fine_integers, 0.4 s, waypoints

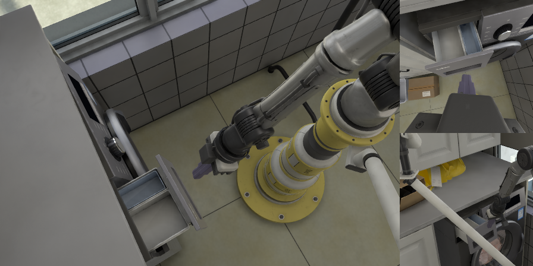R 327 267 122, 34 28 -90, 48 -87 -8, 0. Camera 274 420 884, 10 -31 -95, -95 -30 0
32680,26685,12235,-28005,-6975,-6074,0

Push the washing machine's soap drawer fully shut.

33924,27684,8371,-26126,-8874,-9194,47
